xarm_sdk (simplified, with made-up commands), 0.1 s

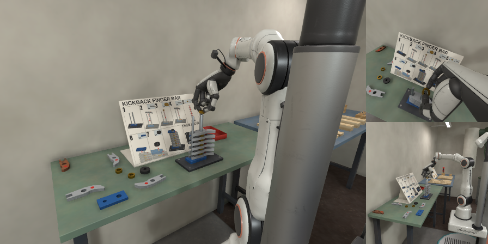R 496 -151 232, -15 30 -94, 99 0 -16, 9, tips 25 45 155, 25 87 156, 9 64 89, -14 62 79, -31 60 72. Base. Camera -156 380 451, 79 -53 -30, -55 -84 2
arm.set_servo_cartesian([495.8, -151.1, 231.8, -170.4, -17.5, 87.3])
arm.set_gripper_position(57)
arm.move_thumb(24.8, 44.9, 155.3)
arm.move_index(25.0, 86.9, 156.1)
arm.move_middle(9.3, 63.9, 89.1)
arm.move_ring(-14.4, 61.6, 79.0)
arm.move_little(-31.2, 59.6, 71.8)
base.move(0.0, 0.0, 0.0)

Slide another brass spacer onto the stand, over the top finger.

arm.set_servo_cartesian([496.3, -151.1, 217.9, -170.6, -17.5, 87.4])
arm.set_gripper_position(0)
arm.move_thumb(26.6, 52.9, 152.3)
arm.move_index(26.1, 79.9, 153.1)
arm.move_middle(9.4, 63.9, 89.2)
arm.move_ring(-15.0, 61.6, 78.1)
arm.move_little(-30.4, 59.5, 71.9)
base.move(-0.2, 0.0, 0.0)
